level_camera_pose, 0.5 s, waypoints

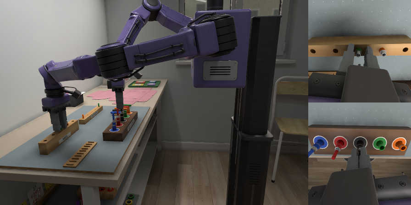R -155 267 936, 0 100 0, -7 0 100, 6. L -376 313 822, 0 100 0, 34 0 94, 25. Base. Camera 1183, -1 26 96, 100 3 0
R461567484500600500493500600006 L406578455500600500534500594025 B500500500

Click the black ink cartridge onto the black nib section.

R461569484501600500493500600000 L405579455 B500500499
